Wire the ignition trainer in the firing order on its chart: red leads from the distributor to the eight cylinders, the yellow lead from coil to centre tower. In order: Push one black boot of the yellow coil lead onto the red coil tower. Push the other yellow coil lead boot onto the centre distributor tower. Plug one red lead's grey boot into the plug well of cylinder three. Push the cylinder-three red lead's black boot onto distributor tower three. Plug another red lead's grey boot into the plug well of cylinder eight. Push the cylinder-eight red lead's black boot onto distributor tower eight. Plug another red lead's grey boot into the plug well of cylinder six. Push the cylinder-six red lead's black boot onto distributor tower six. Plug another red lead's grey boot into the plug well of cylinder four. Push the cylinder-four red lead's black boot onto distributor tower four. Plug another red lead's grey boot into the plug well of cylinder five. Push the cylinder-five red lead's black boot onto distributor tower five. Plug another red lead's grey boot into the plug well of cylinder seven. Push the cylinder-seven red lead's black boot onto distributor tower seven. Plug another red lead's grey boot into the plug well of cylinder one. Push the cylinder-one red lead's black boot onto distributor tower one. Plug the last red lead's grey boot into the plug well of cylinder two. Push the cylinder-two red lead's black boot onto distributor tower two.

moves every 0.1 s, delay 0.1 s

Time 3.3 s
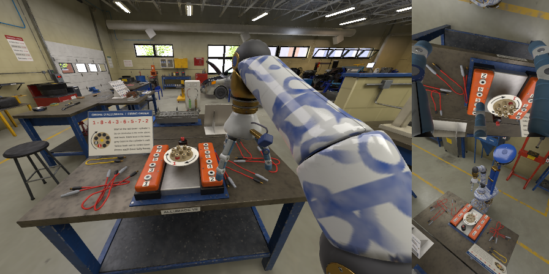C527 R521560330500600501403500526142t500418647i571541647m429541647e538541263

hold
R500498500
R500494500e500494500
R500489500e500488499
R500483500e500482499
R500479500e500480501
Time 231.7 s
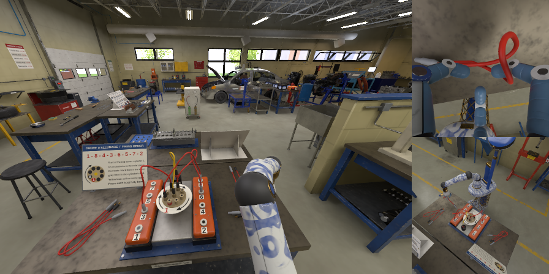C527 R574663374500600500576500436034t500475632i522513632m478512632e530573314

R519527506
R519527505
R518525505
R512515503
hold
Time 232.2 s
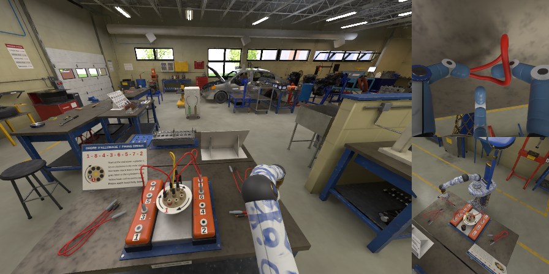C527 R583676376500600499576500436034t500475632i522513632m478512632e536580320

hold
Ri499500500
R500500500i500500501
Rt500493506i506503506m494503506
Rt500478513i521512514m479512514
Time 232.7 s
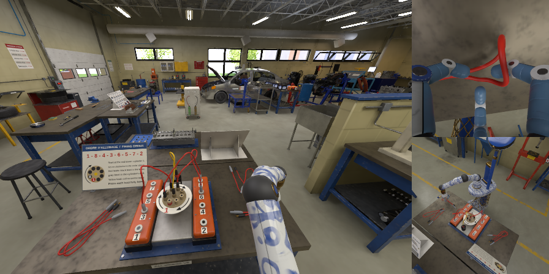C527 R584677377500600500576500436034t500475632i522513633m478512632e537581320

Rt500460515i533519514m466520515
Rt500453508i538522508m461523508
Ri527516502m473516502
Rt500481498i519511498m482510498
Ri509505498
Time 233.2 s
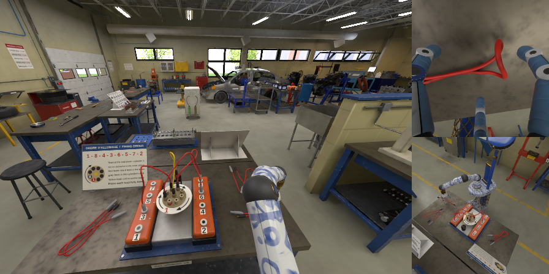C527 R584677377500600500576500436135t500422648i565537648m435537648e537581320

hold
R500497500500501500500t500505500i498499500m502499500
R500483500500503500500t500513500i493496500m507496500
R500467500500505500500t500512500i490494500m510495500
R498460500499507501500t500510499i491495499m509495499
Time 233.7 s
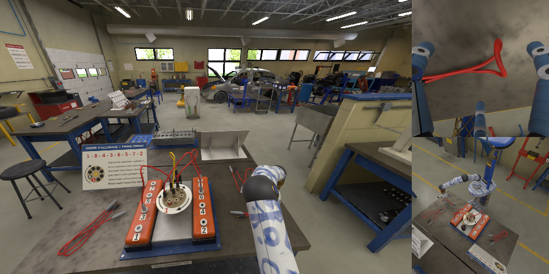C527 R584673377500600500575500433133t500427647i565538647m435537647e536578318

R496462499499509501500t500506499i491495499m509495499e495489493
R488472499499514501500t500505500i490495500m509495500
R479481498498520501500t500504500i489494500m510494500
R473488497498524502500t500505500i489494500m510494500
R471493496498525502500t500507500i490494500m510494500
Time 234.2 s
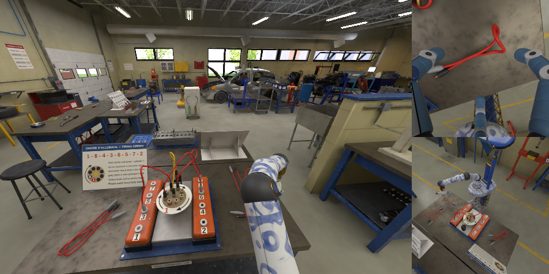C527 R579658376498600499559500419107t500436647i552530647m448530647e532574315

R470499496498524502500t500508500i490494500m510494500
R471504496499523502500t500508500i490494500m510494500
R473511497499520502500t500508500i490494500m510494500
R476517497499517502500t500509500i490494500m510494500
R477521497499516501500t500509500i490494500m511494500
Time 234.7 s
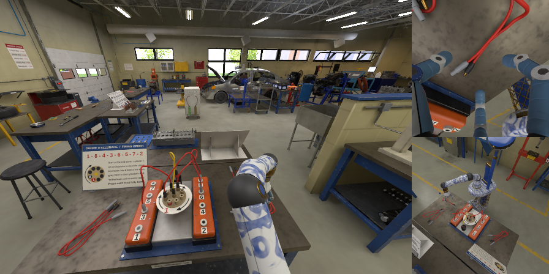C527 R563659374494600498517499401074t500449647i536521647m464521647e521574312

R477521497499516501500t500512500i490494500m511494500
R476520496499516501500t500512500i496497500m505497500
R478519496499515501500t500512500i496497500m505497500e484509500
R486512498499509501500t500512500i497498500e489507500
Rt500505498i491495497m509495497
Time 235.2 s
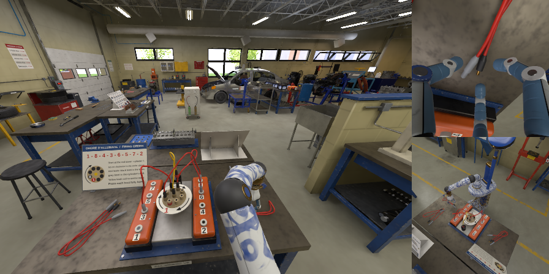C527 R551670372492600498489497401046t500466647i526515647m475514647e514577312

Rt500501500i498499500m501499500
Rt500503499i497499499m503498499
R504498500t500512497i489494495m511494495
R524486500500500501500t500503501i502501501m498501501
R546474499500500502500
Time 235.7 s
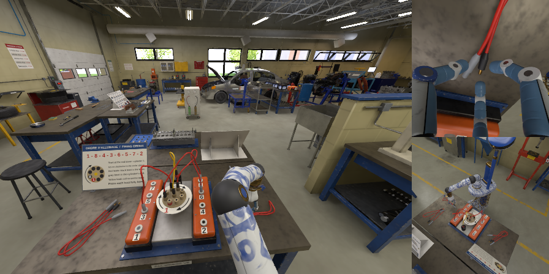C527 R552670372491600498488497401025t500477645i516509644m484509644e516577312

R562474498499498499500
R566480498498497495500
R567486498496496491500t500499500
R568489496495495490500m499501500e528516516
R568493495494495489500
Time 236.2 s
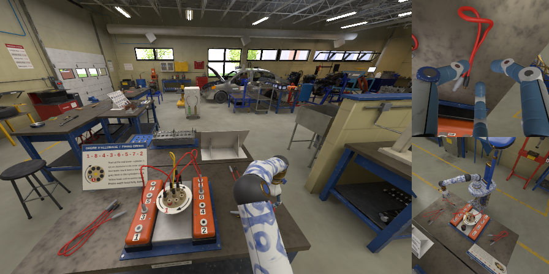C527 R585659372498600494492494400037t500473647i523513647m477513647e533579319

R568495495494495489500
R568497494494495489500
R568499492494496490500
R568503490496497493500
R564506489498499496500
